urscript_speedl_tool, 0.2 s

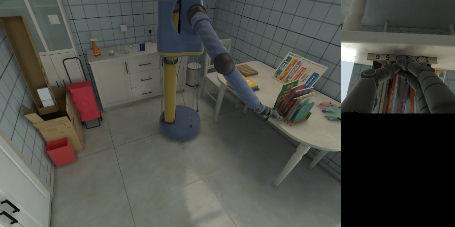R 908 958 1124, 81 48 33, -38 0 92, 0, tips 0 -6 175, 15 5 177, -15 7 177. Base. Camera 1754, 1 64 77, 100 -1 0

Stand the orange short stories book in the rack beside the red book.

speedl(in_tool([-0.011, -0.001, 0.024, 0.00, 0.00, 0.00]), a=5)
rq_move(255)
set_thumb([0.000, -0.019, 0.012])
set_index([0.000, 0.012, 0.006])
set_middle([0.000, 0.011, 0.007])
set_base([0.000, 0.000, 0.00])
